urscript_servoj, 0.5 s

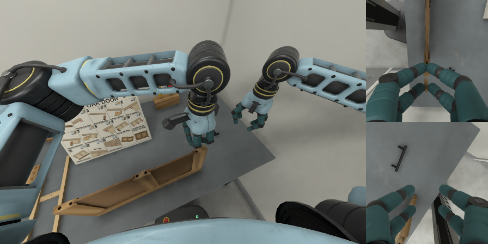R joints 110 72 -101 121 -80 94 4, 398 -278 299, -1 0 -100, -71 -71 0, 36, tips 19 -26 131, 19 26 131, -19 26 131, -19 -26 131. L joints 101 5 -80 103 -77 98 117, 319 -69 343, 0 0 -100, 95 30 0, 0, tips 19 6 130, 19 -7 130, -19 -11 131, -19 9 131. Torso joints 772. Base. Camera 129 -10 666, 62 -6 -78, -10 -99 0
servoj([1.9263, 1.2509, -1.7595, 2.1103, -1.3927, 1.6438, 0.0707]) # right
rq_move(174) # right
set_thumb([0.019, -0.026, 0.131]) # right
set_index([0.019, 0.026, 0.131]) # right
set_middle([-0.019, 0.026, 0.131]) # right
set_ring([-0.019, -0.026, 0.131]) # right
servoj([1.7612, 0.0919, -1.4035, 1.7998, -1.3426, 1.7029, 2.0491]) # left
rq_move(255) # left
set_thumb([0.019, 0.006, 0.130]) # left
set_index([0.019, -0.007, 0.130]) # left
set_middle([-0.019, -0.011, 0.131]) # left
set_ring([-0.019, 0.009, 0.131]) # left
set_torso([0.772])
set_base([0.000, 0.000, 0.0000])

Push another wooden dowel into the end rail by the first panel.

servoj([1.9259, 1.2499, -1.7598, 2.1089, -1.3929, 1.6435, 0.0703]) # right
set_thumb([0.019, -0.025, 0.131]) # right
set_index([0.019, 0.026, 0.132]) # right
set_ring([-0.019, -0.027, 0.131]) # right
servoj([1.7708, 0.0519, -1.3954, 1.8385, -1.3266, 1.6925, 2.1205]) # left
set_thumb([0.019, 0.004, 0.130]) # left
set_index([0.019, -0.004, 0.129]) # left
set_middle([-0.019, -0.005, 0.129]) # left
set_ring([-0.019, 0.004, 0.129]) # left
